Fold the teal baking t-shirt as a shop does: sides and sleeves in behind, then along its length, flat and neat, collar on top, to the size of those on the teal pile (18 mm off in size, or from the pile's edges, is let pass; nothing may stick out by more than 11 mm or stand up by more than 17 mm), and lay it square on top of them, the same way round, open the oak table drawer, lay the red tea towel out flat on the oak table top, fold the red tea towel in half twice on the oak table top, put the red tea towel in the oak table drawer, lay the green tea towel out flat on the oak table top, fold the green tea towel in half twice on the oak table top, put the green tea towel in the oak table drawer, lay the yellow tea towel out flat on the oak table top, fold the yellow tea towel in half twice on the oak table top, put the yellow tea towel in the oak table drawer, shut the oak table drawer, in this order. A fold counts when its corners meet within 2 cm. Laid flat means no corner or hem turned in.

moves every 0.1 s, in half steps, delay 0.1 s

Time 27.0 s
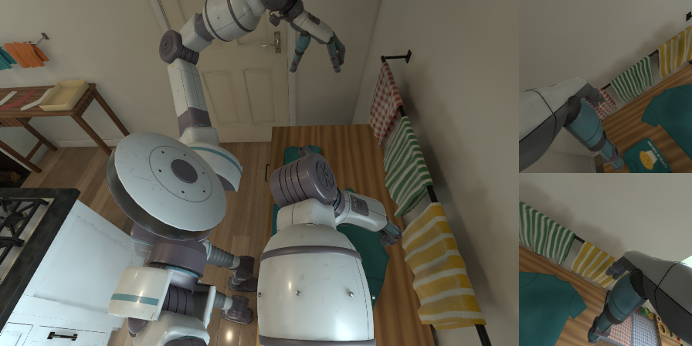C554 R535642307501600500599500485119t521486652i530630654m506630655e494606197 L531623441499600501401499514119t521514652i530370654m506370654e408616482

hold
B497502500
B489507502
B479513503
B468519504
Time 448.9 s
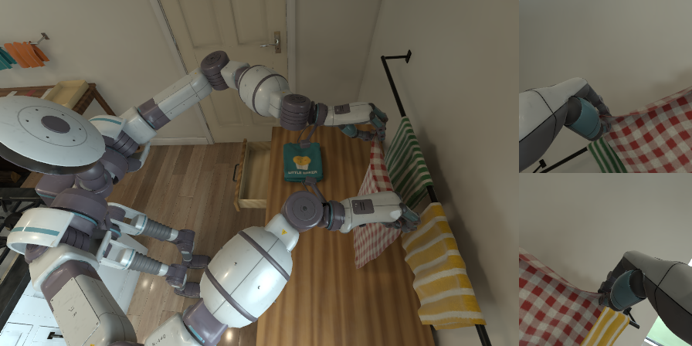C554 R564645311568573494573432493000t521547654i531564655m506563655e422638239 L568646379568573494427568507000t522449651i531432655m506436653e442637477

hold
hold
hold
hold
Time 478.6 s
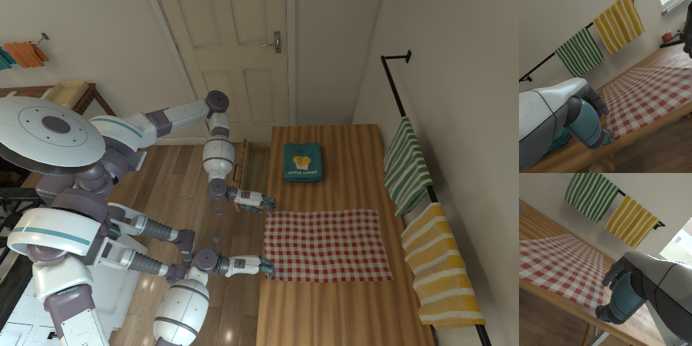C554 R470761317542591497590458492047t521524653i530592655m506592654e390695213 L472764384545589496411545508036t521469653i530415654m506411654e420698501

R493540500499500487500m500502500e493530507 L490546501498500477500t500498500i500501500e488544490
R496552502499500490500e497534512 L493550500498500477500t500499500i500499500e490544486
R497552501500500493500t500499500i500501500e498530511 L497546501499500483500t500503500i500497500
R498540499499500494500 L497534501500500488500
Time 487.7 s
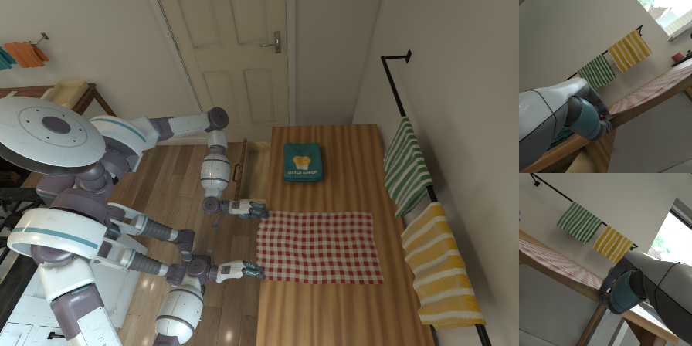C554 R464775317575565494565424494002t522548652i530571654m505571654e383715218 L468777385575566494435575506002t522450652i530428654m506427654e414717496

Lm500502500
Rt500499500 Lt500501500i500504499
Li500503499m500501500
R503506499500500500500 L500506500500500500500i499504499
R498504499500500496500 L498506499500500496500t501496499i499506498m500503499
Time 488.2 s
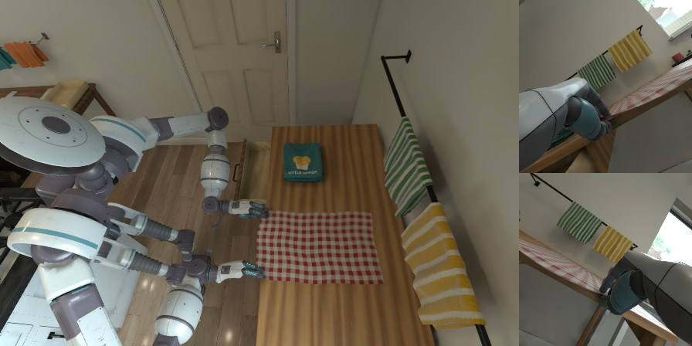C554 R464775317576565494565424494005t522546653i530571655m505572655e383715218 L468777385575566494435575506003t522452652i530429655m506427654e414717496

R496504500498500492500t500500501i500498500m500497500e503506507 L496504500499500490500t501492497i499509497m500504498
R494504501498500489500t500503501i500495500m500494500 L494502501499500490500t502487496i500512496m500506498
R494502501499500490500i500494500 L493500503499500490500t502487496i500512496
R496502500500500493500t500505500i500493500m501493499 L494500501499500490500t502487496
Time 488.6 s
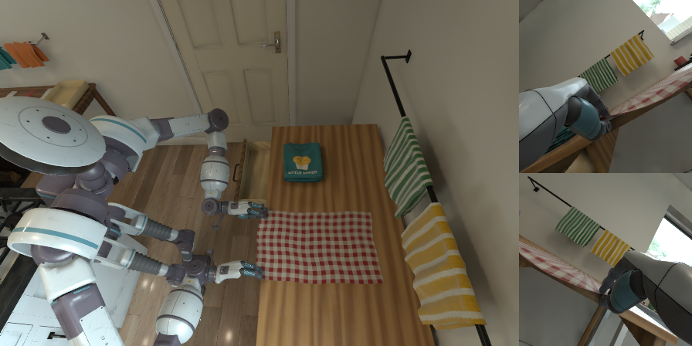C554 R463775317580560493560420494003t522547654i530570655m505570656e383717219 L467777385579561493439579505000t522450651i530431654m505428654e413719495

R496502500499500494500t500506500i500492499m501498499 L496500500t501487495i499511496m501506497
R496500500500500496500t500507499i500492498 L497498501500500496500t501487495i499512496m501507497
R498498499500500496500t500505499m500497499 L497498501500500496500
R498498499t500512496i499489496m500494498 L497498501499500497500
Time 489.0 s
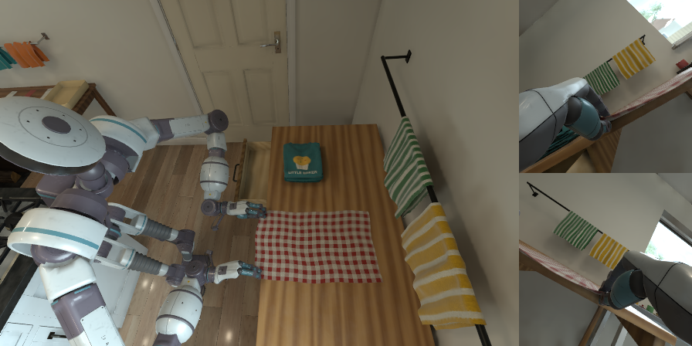C554 R462774317583556493556417494000t522548655i531566656m506567655e383718220 L466776385582556493444583506000t522449652i529431654m506431653e413720495

R500496500t501519493i498485494m500492497 L497496501t502486495e504496498
R500494500t502523491i498483493m500492496 L499494502
R500494500 L500494500i500512495
hold
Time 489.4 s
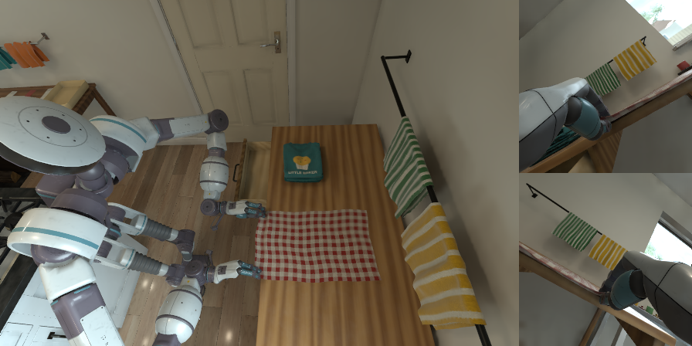C554 R462773317583556493556417495000t521550654i529566656m505564654e382718220 L466775385582556493444583505000t522449652i529431655m506433653e413720495

hold
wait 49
R501496498501500506500 L500494500500500504500
R501488498501500513500 L500488500501500513500
R501480498501500520500e503472488 L502480501501500520500
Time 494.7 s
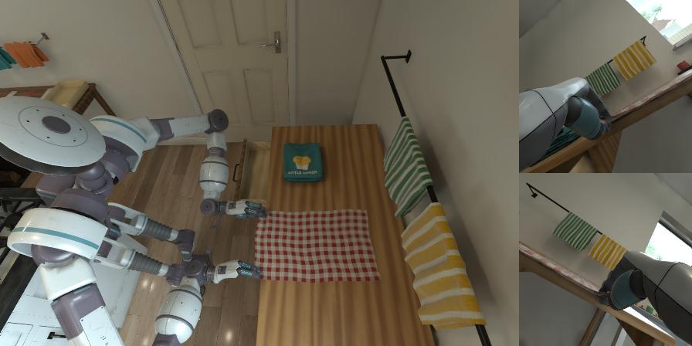C554 R462773317582557493557418494000t521550654i529565656m505564654e382717219 L466774385582557493443582505000t522449652i529431654m506433652e413719495

R500476500501500524500e505464484 L503474499501500524500
R503470499502500527500e504462483 L503468499502500527500
R503468499503500528500e502460482 L502466501503500528500
R503466499503500528500e504460483 L503466499503500528500
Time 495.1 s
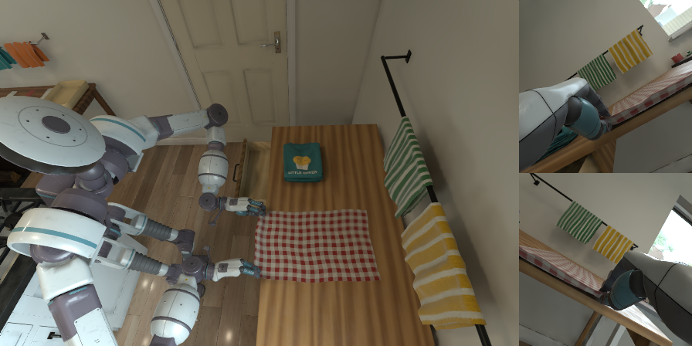C554 R462768317571570494570429493000t521550654i529566656m505564654e383710216 L466770385571570494430571506000t522449652i529431654m506433652e414713499

R503464499502500527500e507458485 L503464499502500527500
R503464499502500527500e509458487 L504462500502500527500
R503462499502498527500e509456489 L504460500503500528500
R506460499502500527500t503521492e511454486 L503460499503500528500
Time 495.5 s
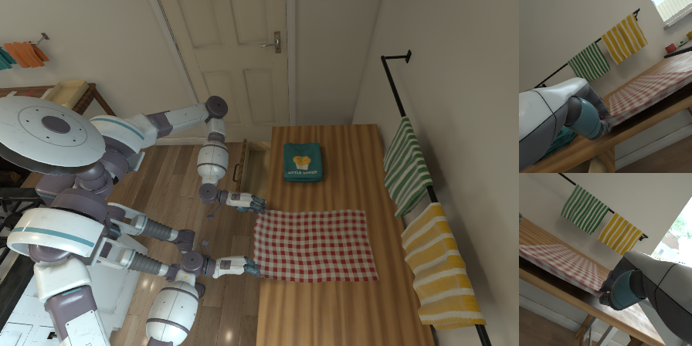C554 R462761317555583495583444492000t521550654i529566656m505564654e384702213 L466763385555583495417555507000t522449652i529431654m506433652e416704502

R506458499503500528500 L506458499502500527500
R506456499503500528500 L507454500502500527500e516448505
R506454499502500527500 L506452502503500528500e519444503
R508452498500500529500 L506450499503500528500e519444503
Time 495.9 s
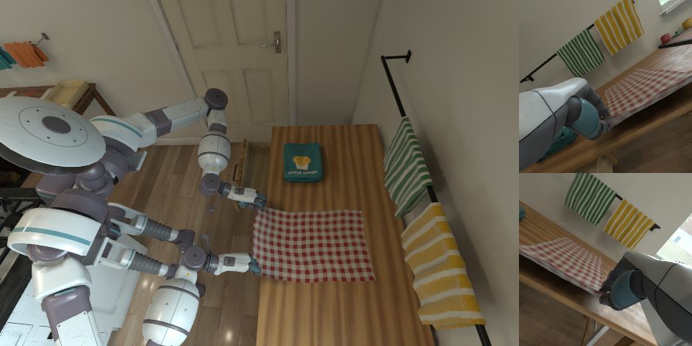C554 R463752317535594497593465491000t521550654i529566656m505564654e388690211 L467753385535594497407535508000t522449652i529431654m506434652e420691503

R508450498502500530500 L507450500503500528500
R508444498503500528500 L510444499503500528500
R508440498502500527500 L507440500503500528500
R509428497502498527500e519442503 L508426498502500527500e515446495
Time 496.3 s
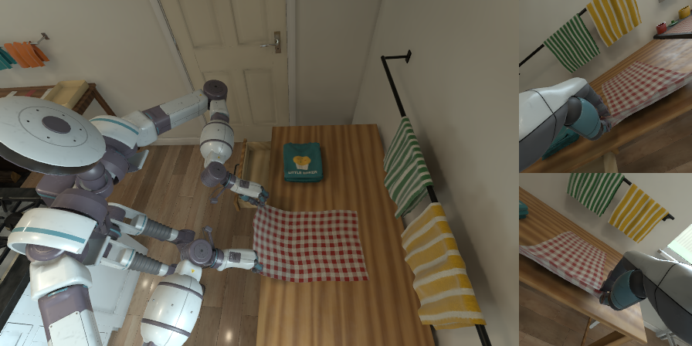C554 R463743317518598499598482490000t521550654i529566656m505564654e390682210 L467744385517598499402517509000t522449652i530431654m506434652e423684503

R511418498502498527500e521436504 L510418499502500527500e517438492
R514414497502500527500e523442508 L512414500503500528500e519440486
R516420498502500530500e525450513 L514418500503500528500e520448484
R518438497502500527500 L518436497503500525500e518460488
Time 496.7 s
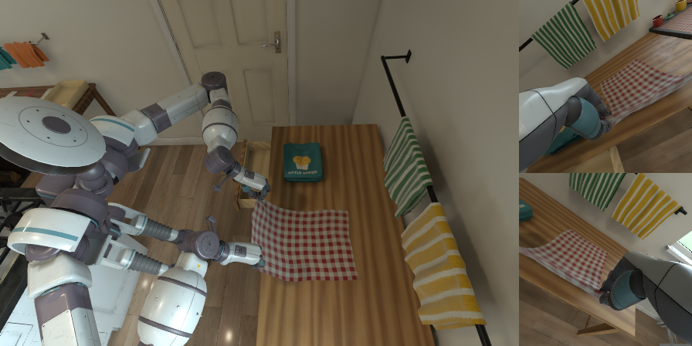C554 R464726317498600501600502491000t521550654i529566656m505564654e394670211 L468727385497600501400497509000t522449652i530431654m506434652e426672502

R525460497500500522500 L524460499502500523500
R541480495 L540480497
R554490494500500504500 L555488495
R551498495 L550498496
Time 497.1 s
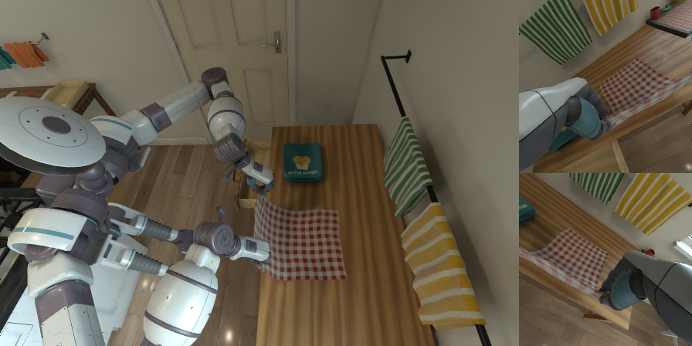C554 R471716316483598502598518491000t521551653i529566656m505564654e401665215 L475717384482598502402482509000t522449652i530431654m506434652e431666497

R541500495 L540500497500500500500
R521502497 L522500500
R506500499 L507500500
hold
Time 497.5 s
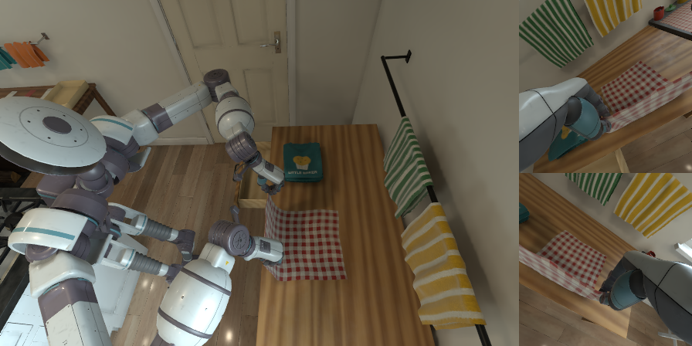C554 R478716316481598502598519491000t521551653i529566656m505564654e403665217 L482717383481598502402481509000t522449652i530431654m506434652e432666495

hold
hold
hold
hold
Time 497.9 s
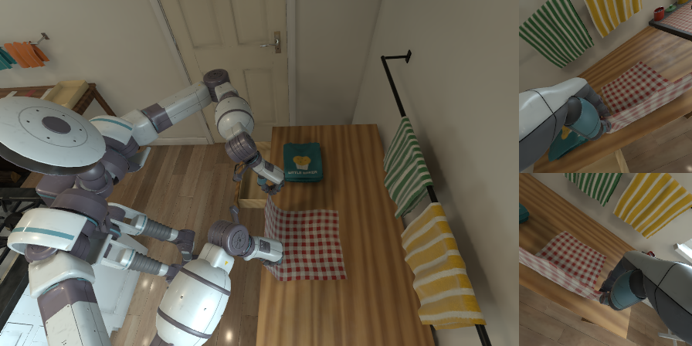C554 R478715316482598502598518491000t521551653i529566656m505564654e403665217 L482717383482598502402482509000t522449652i530431654m506434652e432666495

hold
hold
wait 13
R517502499e505494503 L516500501
R534502498501500503500e516494513 L533502500501500503500
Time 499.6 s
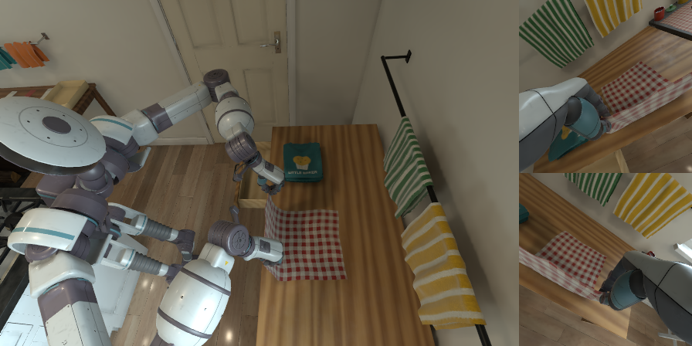C554 R478716316482598502598518491000t521551653i529566656m505564654e403665217 L482717383482598502402482509000t522449652i530431654m506434652e432666495

R553504499e526498519 L552504500500500504500e513494480
R568510498501500506500e531502525 L565508499500500504500e517498478
R569512499 L568512498500500504500e519502474
R563518498501500503500 L563520498500500504500e519508474
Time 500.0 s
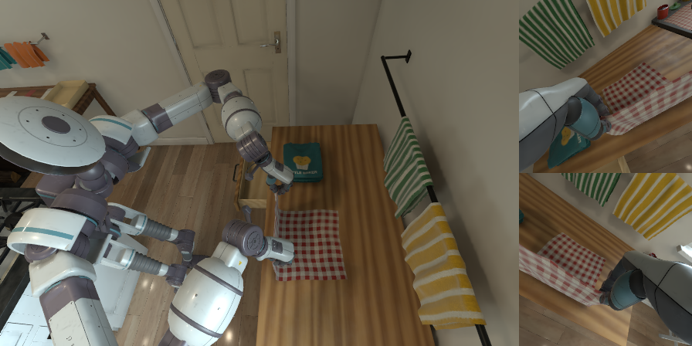C554 R490717315479598503597521491000t521551653i529566656m505564654e409665222 L494718383479598502403479509000t522449652i530431654m506434652e436666491

R559528497501500503500 L557528496501500503500e518512476
R556538498500500504500 L554538497501500503500e516518475
R555548500 L554548497501500503500e515520476
R556554498499500502500 L553554499499500502500
